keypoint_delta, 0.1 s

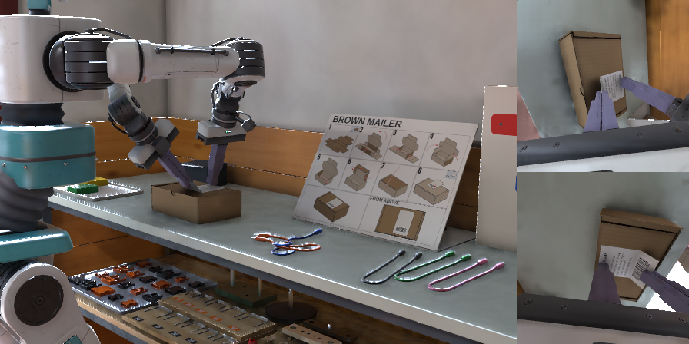R -122 304 1735, -20 94 27, -76 2 -65, 0. L -186 298 1671, 50 74 44, 56 -67 49, 0. Base. Camera 393, 0 16 99, 100 0 0

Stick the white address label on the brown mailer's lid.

R499509501501501500501501500 L500500500498503498503497502
